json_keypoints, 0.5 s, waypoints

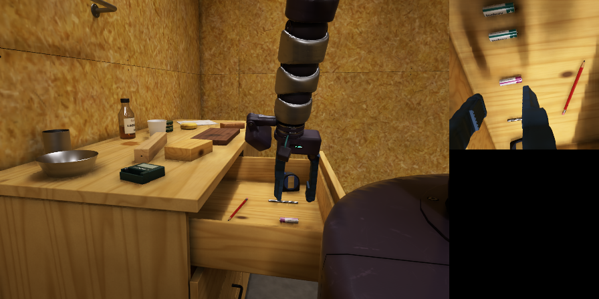R 621 171 91, 29 7 -95, -9 100 5, 63. Camera -113 163 369, 95 21 -21, 21 -98 -1
{"arm": {"points": [585.4, 161.9, 205.5, 624.3, 129.6, 89.1, 617.3, 211.8, 93.2]}}

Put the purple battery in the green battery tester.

{"arm": {"points": [584.1, 163.5, 177.6, 624.3, 132.3, 61.4, 617.2, 214.4, 66.2]}}
